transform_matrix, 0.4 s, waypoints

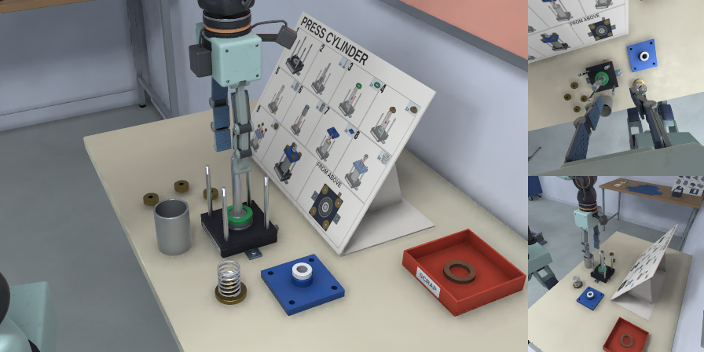R 380 250 1001, -1 1 -100, 23 -97 -1, 62. Base. Camera 256 -566 1474, 17 83 -54, 98 -21 -1
matrix: 0.974 0.227 -0.005 0.380 0.227 -0.974 0.007 0.250 -0.004 -0.008 -1.000 1.001; gripper: 0.062
base: 0.000 0.000 0.000

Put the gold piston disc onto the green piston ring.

matrix: 0.974 0.226 -0.006 0.361 0.226 -0.974 0.006 0.177 -0.005 -0.008 -1.000 0.952
